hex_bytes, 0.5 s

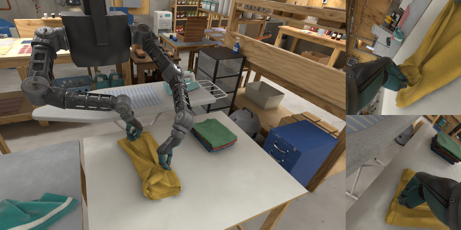R -191 712 800, -35 92 -14, 86 38 35, 0, tips 15 40 124, 21 49 125, 3 47 126, -12 47 122. L 11 689 588, 13 91 -40, 86 9 50, 0, tips 13 -45 124, 22 -52 126, 5 -49 125, -12 -47 121. Base. Camera 740, 3 57 82, 100 -5 0

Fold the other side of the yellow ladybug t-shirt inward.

8128297F3800800800FFF80080080080080080080080080080080080080E7A08518028367F8FFF800800800800800800800800800800800800800800800
